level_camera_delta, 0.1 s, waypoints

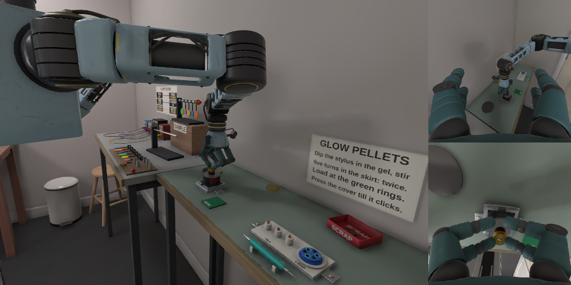R 11 257 714, -1 100 -1, 65 0 -76, 9, tips 19 -13 109, 19 12 109, -19 15 109, -19 -14 109. L -223 -65 863, 88 13 -45, -46 4 -89, 112, tips 19 66 131, 19 -66 131, -19 -66 131, -19 66 131. Base. Camera 316, 0 22 97, 100 -2 0

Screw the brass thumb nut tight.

R505504489500564499501t500500500i500500500m500495500r500503500 L500500500 B500500500
